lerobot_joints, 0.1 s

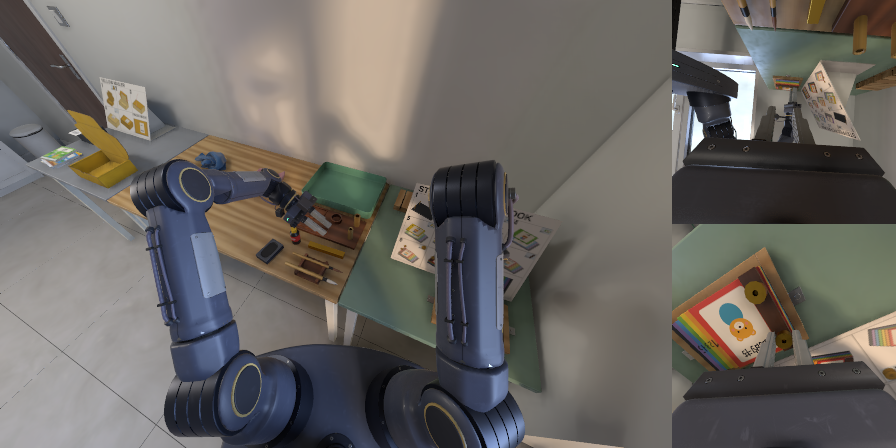R joints -24 52 -67 114 51 39 155, 385 -349 822, 1 1 -100, 68 73 1, 23. L joints 5 49 1 78 33 81 53, 494 73 964, -32 -80 -50, 93 -38 0, 24. Torso joints 509. Base. Head 4 50. Camera 51 5 1518, 64 5 -77, 7 -100 0
{"right_j1.pos": -23.7, "right_j2.pos": 52.5, "right_j3.pos": -66.5, "right_j4.pos": 114.1, "right_j5.pos": 51.4, "right_j6.pos": 38.7, "right_j7.pos": 155.0, "right_grip.pos": 21, "left_j1.pos": 5.3, "left_j2.pos": 49.1, "left_j3.pos": 1.0, "left_j4.pos": 77.8, "left_j5.pos": 33.5, "left_j6.pos": 81.0, "left_j7.pos": 53.4, "left_grip.pos": 22, "t1.pos": 508.7, "forward.pos": 0.0, "left.pos": 0.0, "turn_left.pos": 0.0, "pan.pos": 4.1, "tilt.pos": 50.0}

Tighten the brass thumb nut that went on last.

{"right_j1.pos": -23.7, "right_j2.pos": 52.6, "right_j3.pos": -66.7, "right_j4.pos": 113.8, "right_j5.pos": 51.0, "right_j6.pos": 39.2, "right_j7.pos": 155.3, "right_grip.pos": 35, "left_j1.pos": 5.3, "left_j2.pos": 49.1, "left_j3.pos": 1.0, "left_j4.pos": 77.8, "left_j5.pos": 33.5, "left_j6.pos": 81.0, "left_j7.pos": 53.4, "left_grip.pos": 22, "t1.pos": 508.8, "forward.pos": 0.1, "left.pos": 0.1, "turn_left.pos": 0.0, "pan.pos": 4.1, "tilt.pos": 50.0}
